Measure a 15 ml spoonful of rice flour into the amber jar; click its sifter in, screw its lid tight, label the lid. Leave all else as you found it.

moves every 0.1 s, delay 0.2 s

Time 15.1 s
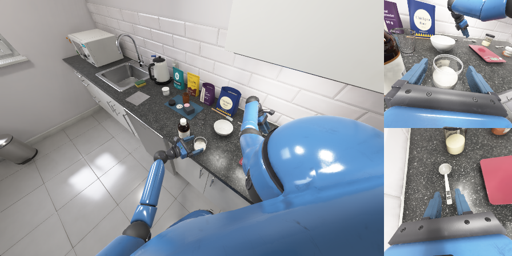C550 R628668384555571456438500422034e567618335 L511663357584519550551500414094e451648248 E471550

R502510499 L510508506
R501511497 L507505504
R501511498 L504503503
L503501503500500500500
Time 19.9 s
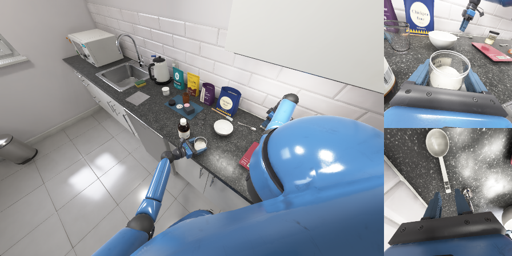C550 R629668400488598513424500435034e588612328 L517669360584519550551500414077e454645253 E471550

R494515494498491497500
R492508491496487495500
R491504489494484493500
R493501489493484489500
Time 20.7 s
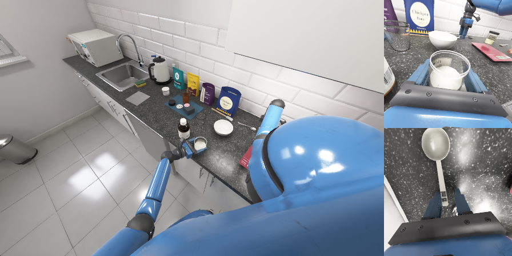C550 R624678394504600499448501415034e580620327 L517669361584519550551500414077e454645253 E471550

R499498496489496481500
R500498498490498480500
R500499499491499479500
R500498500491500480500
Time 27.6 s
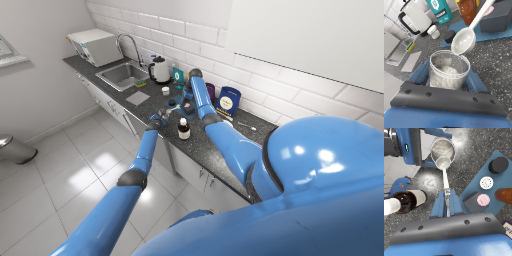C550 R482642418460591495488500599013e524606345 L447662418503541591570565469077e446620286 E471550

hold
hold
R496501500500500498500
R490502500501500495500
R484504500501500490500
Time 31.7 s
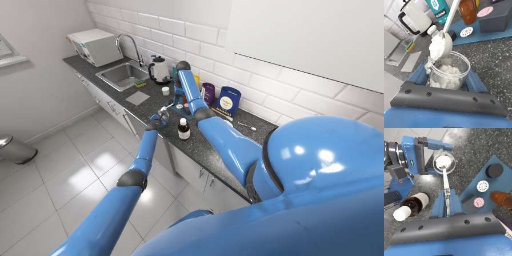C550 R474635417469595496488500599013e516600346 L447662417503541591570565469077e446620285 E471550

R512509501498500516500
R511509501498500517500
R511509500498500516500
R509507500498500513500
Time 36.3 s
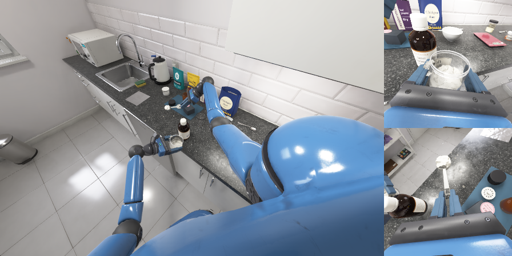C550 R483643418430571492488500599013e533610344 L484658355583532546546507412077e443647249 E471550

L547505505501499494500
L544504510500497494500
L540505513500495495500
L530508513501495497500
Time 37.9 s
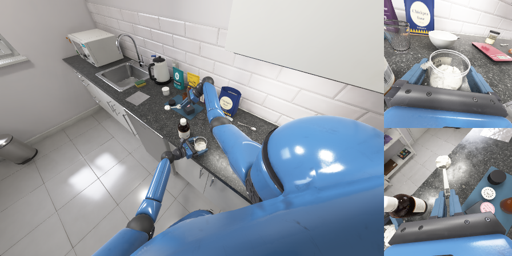C550 R483643419430571492488500599013e533610344 L517669360584519550551501414094e454645253 E471550

hold
L500500500
hold
hold
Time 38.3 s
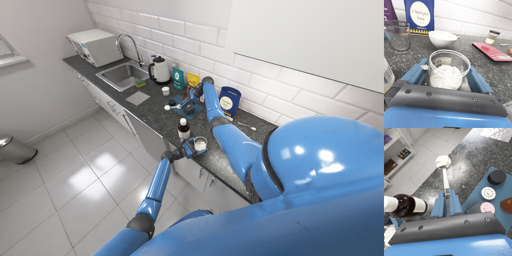C550 R483643419430571492488500599013e533610344 L517669360584519550551501414094e454645253 E471550

hold
hold
hold
hold
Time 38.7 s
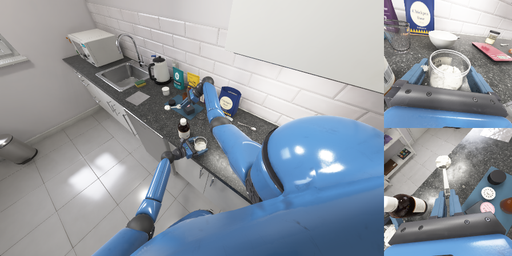C550 R483643419430571492488500599013e533610344 L517669360584519550551501414094e454645253 E471550

R499499499
R495496497
R490492494
R482485489
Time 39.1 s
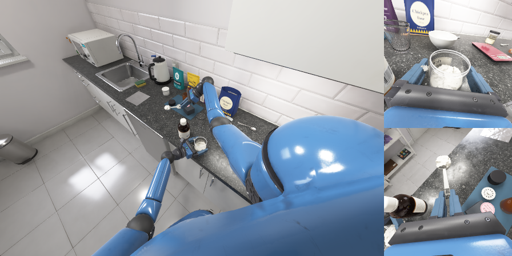C550 R483643418430571492488500599013e533610344 L517669360584519550551501414094e454645253 E471550

R475479484499499500500
R470474481
R466471480500499501500 L499499499
R465470480500499501500 L496496497
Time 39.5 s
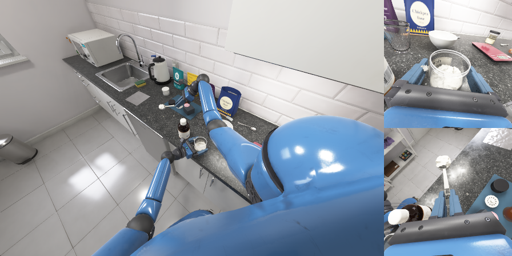C550 R474635413430571491487500599013e529612342 L517669360584519550551501414094e454645253 E471550

R465470479 L491492494
R465470479500499500500 L484485490499501499500
R465471479500498500500 L478479487
R465470480 L473473483500504497500
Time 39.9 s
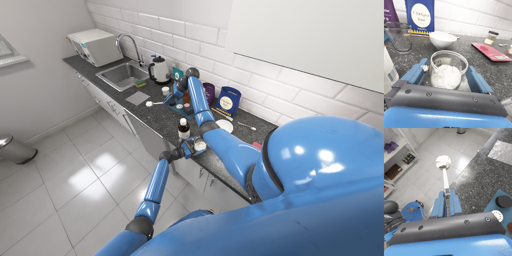C550 R458622404430571490486500599013e521613340 L514667358584519550551500414094e453646251 E471550

R465470480 L468470481499508493500
R465471480500499501500 L462469484496512490500
R466471480 L457469490492515489492
R466471480499499500500 L454470503486515491500
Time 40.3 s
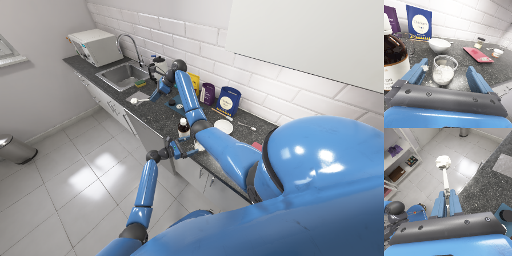C550 R443609395430571489485500599013e512610339 L501655351589514543544495410094e449648246 E471550

R465471480499499500500 L453471516480512495489
R465471480500499500500 L457473527475507501500
R466470480500499501500 L464476533472501508500
R466470479500499501500 L474479538472495514500
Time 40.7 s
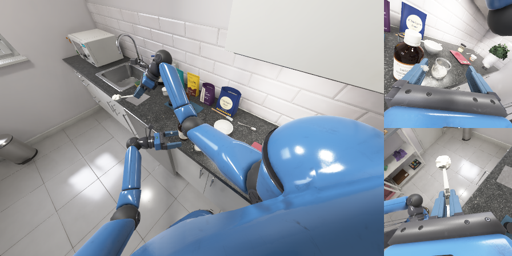C550 R427596386430571488483501599013e502603338 L481642354597512522525469408086e440642260 E471550

R466470479 L484481542475489518500
R466470479500499500500 L500484544484483520500
R466470479 L514487544494480521500
R466470479500499501500 L529488538507480520500
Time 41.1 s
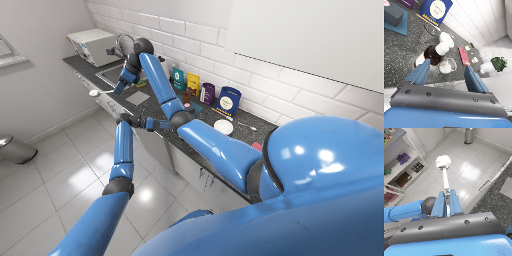C550 R412584377430570487482501598013e492594336 L471633372589541522543443430083e434625280 E471550

R466469479 L539486530518483519500
R466469479500499500500 L543484518524488516500
R467470479501499500500 L542483508526492512500
R469473481501499501500 L532486500522496508500
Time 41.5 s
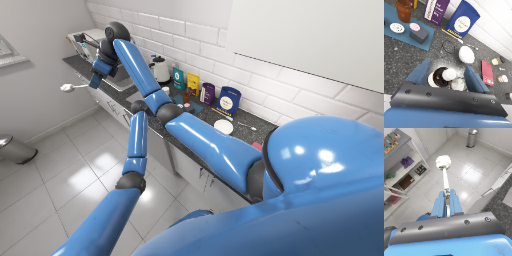C550 R398572369430570485480501598013e481581332 L482628386567558546572464441083e445622284 E471550

R472477484 L520490497514499504500
R479483489 L510495498507500502500
R487489493
R495495498
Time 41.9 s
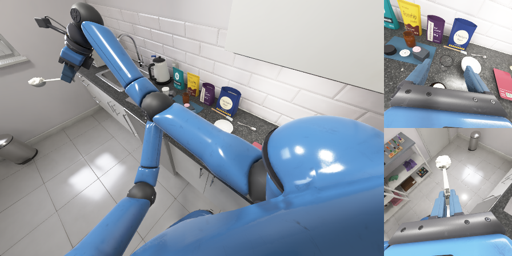C550 R383559360430570485479500598013e474566327 L496622388556548568579494440083e454629278 E471550

R499498499
hold
hold
hold
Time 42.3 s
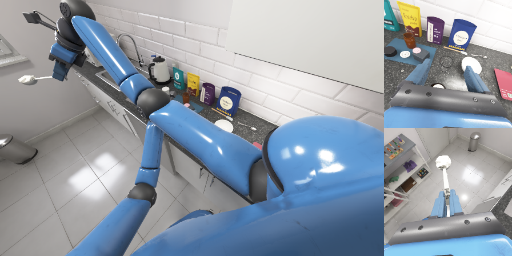C550 R381557359430570485479500598013e472561325 L497622388555547568579495439083e455630276 E471550

R500500500
hold
B501501499
B503502498
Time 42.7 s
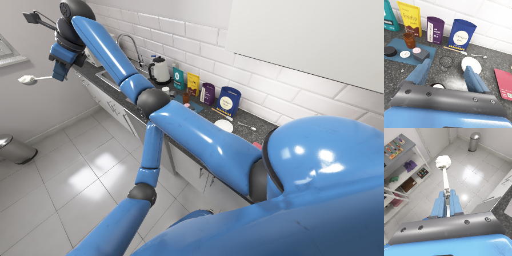C550 R381557359430570485479500598013e472561325 L497622388555547568579495439083e455630277 E471550

B505504497
B508506495
B510507493
B512509492
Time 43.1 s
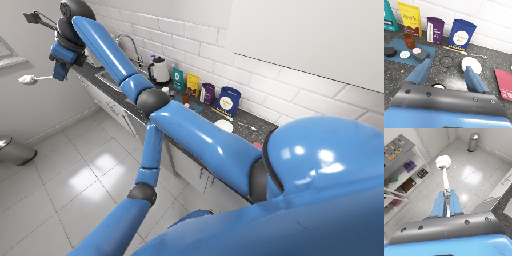C550 R381557359430570485479500598013e472561325 L496622388555547568579495439083e455630276 E471550

B514510492
B516512490
B518513488
B520514487
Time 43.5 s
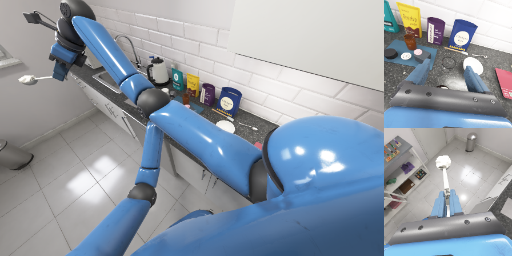C550 R381557359430570485479500598013e473561325 L497622388555547568579495439083e456630276 E471550

B521515487
B523517486
B525518484
B526519483
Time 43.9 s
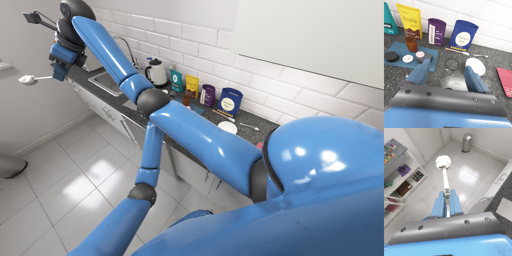C550 R381557359430570485479500598013e473561325 L497622388555547568579495439083e456630276 E471550

B527520482
B529521482
B530521481
B530522481
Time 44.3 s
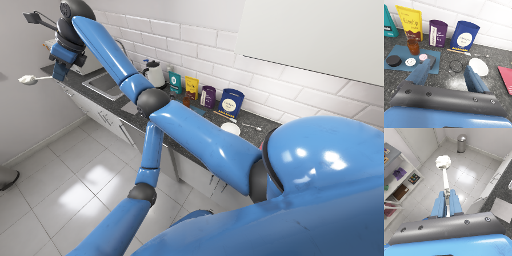C550 R381557359430570485479500598013e473561324 L497622388555547568579495439083e456630275 E471550

B531522480
B532523480
B533523479
B533524479
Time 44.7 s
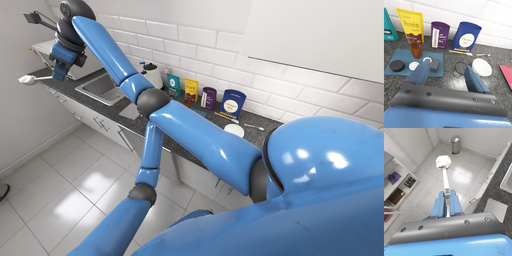C550 R381557359430570485479500598013e473561324 L497622388555547568579495439083e457630275 E471550

B533524479
B533524479
B533523479
B532523480
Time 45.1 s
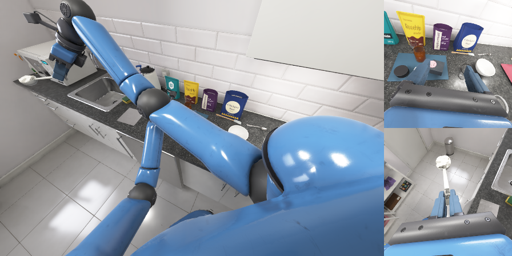C550 R381557359430570485479500598013e474561324 L497622388555547568579495439083e457630275 E471550

B532523480
B531522480
B531522480
B530521481
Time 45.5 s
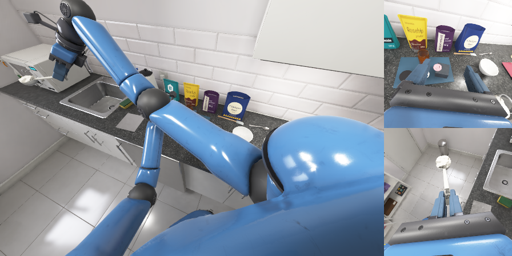C550 R381557359430570485479500598013e473561324 L497622388555547568579495439083e457630275 E471550

B529521482
B527520483
B526519483
B525518484
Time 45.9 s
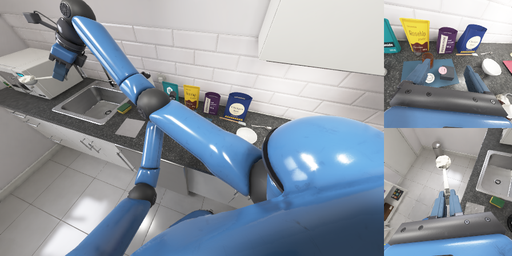C550 R381558359430570485479500598013e474561324 L497622388556547568579495439083e457630275 E471550

B523517485
B522516486
B520514487
B518513488
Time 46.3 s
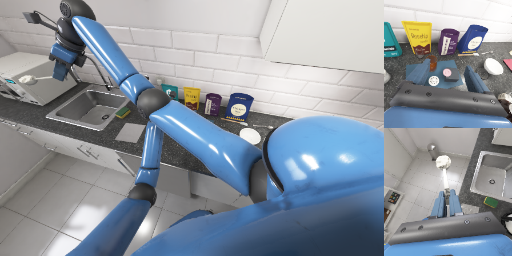C550 R381558359430570485479500598013e473561325 L497622388556547568579495439083e456630276 E471550

B516512490
B514511491
B512509492
B510507493
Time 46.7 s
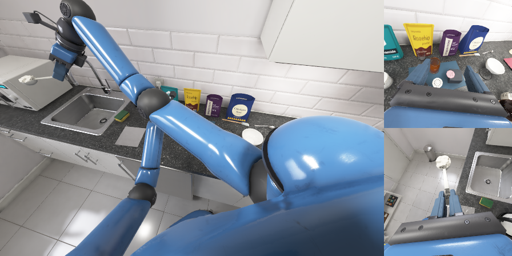C550 R381558359430570485479500598013e473561325 L497622388556547568579495439083e456630276 E471550

B508506495
B506504497
B504502498
hold
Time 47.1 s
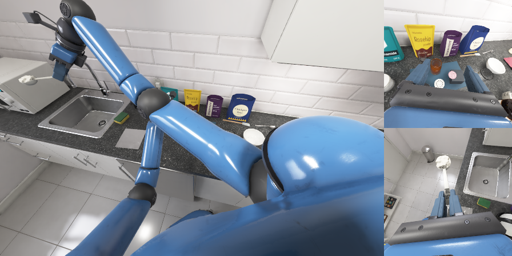C550 R381558359430570485479500598013e473561325 L497622388556547568579495439083e456630276 E471550

hold
hold
R501501499 L501501499
R500507500e500507500 L500506500e500507500
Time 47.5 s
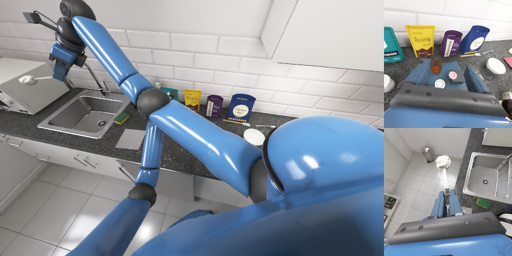C550 R381557359430570485479500598013e472561325 L497622388556547568579495439083e455630276 E471550

R499514500e500514500 L499514500e500515500
R499520500e500520500 L499521500e500520500
R500525500e500525500 L500525500e500522498
R501525500e500525500 L501524500e500522499
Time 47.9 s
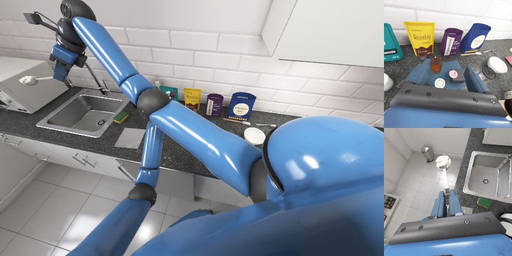C550 R381558359430570485479500598013e472561326 L497623388555547568579495439083e455629277 E471550

R501522500e500522500 L501522500e500521500
R500518499e500519500 L500520499e500520500
R500518499e500519500 L500519499e500520500
R500519499e500520500 L500519500e500520500
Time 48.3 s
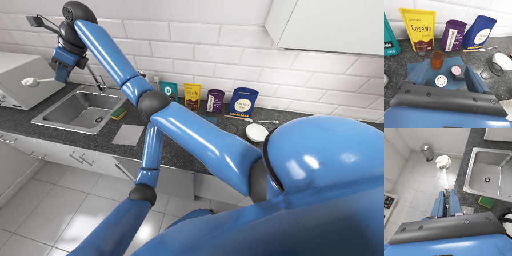C550 R381559359430570485479500598013e472562325 L497624388556547568579495439083e455629276 E471550

R500520500e500520500 L500520500e500520500
R500518500e500518500 L500518500e500520500
R501518500e500519500 L500518499e500520500
R501516499e500517500 L500516499e500519501
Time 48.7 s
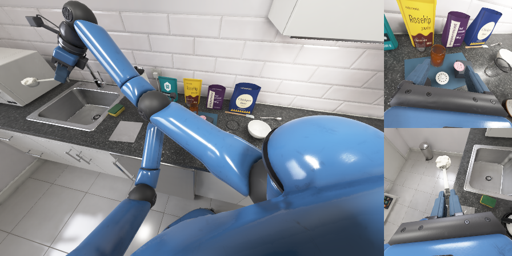C550 R381559359430570485479500598013e472562325 L497624388555547568579495439083e455629276 E471550

R500510499e500511500 L500511500e500515502
hold
hold
hold
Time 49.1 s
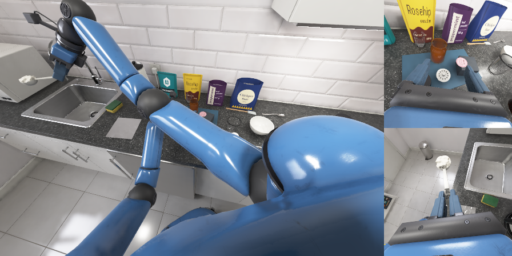C550 R381558359430570485479500598013e472562325 L497623388556547568579495439083e455630276 E471550

hold
R500501500
L501500501
L502501505502499499500
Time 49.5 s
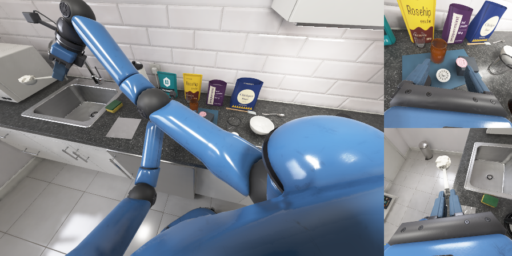C550 R381557359430570485479500598013e472561325 L496622388555547568579495439083e455630277 E471550

L502501510504498499500
L503502517506497498500
L504502523508496497500
L503504524508495497500
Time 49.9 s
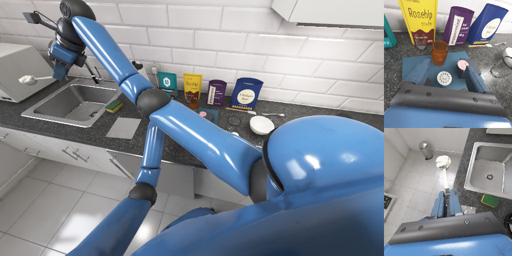C550 R381557359430570485479500598013e472561325 L497623391555544571580496441083e455629277 E471550

L502504522507495498500
L501503516506496499500
L501501509504498499500
hold
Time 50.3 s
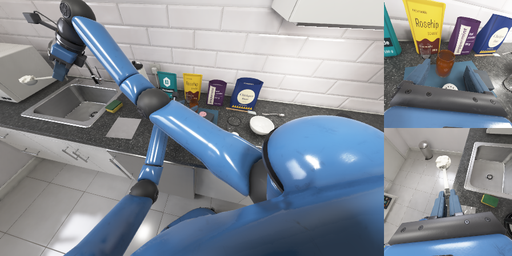C550 R381558359430570485479500598013e472561325 L498624400552534578584499445083e457627279 E471550

hold
L500500500500499500500
L500500500
hold
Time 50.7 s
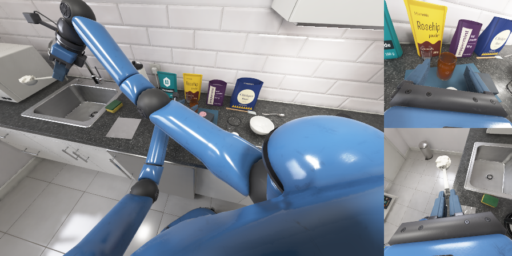C550 R381557359430570485479500598013e472561325 L499624403550531581585500447083e457627279 E471550

hold
L502502502
L503505505
L506509509499501501500
L508513512
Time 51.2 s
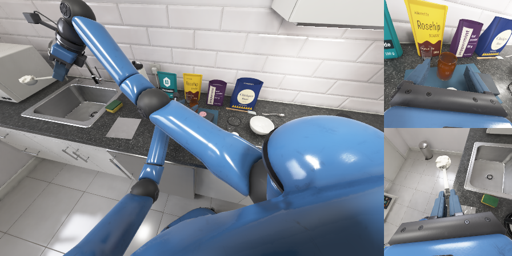C550 R381558359430570485479500598013e472561325 L499625404550531581585500448083e458627279 E471550

L509514515499500501500
L509515516
L509513516499500500500
L509512515
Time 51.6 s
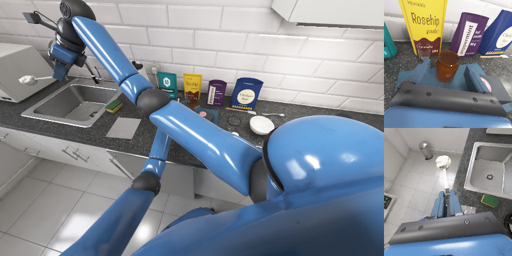C550 R381558359430570485479500598013e472561325 L502630409550533580585500447083e459622284 E471550

L507508511
L505505506
L502502503500500501500
hold
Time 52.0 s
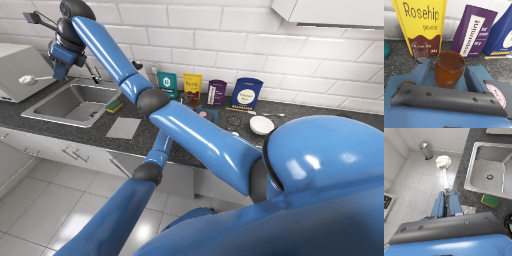C550 R381558359430570485479500598013e472561325 L506636415550534580585500447083e461613290 E471550

hold
L500499499500500500460
L500499499500500500460
L501500500500500500460
